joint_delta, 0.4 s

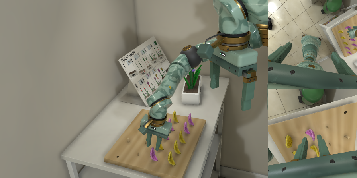R joints 68 36 -83 79 -147 95 -28, 535 -259 102, 13 -13 -98, 69 -70 18, 27. L joints 131 17 -107 83 162 -110 97, 446 64 471, 0 0 -100, 0 -100 0, 110. Torso joints 448. Base. Camera 826 552 817, -25 -85 -47, -94 33 -10

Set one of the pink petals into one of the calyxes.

R467486505458495451512500
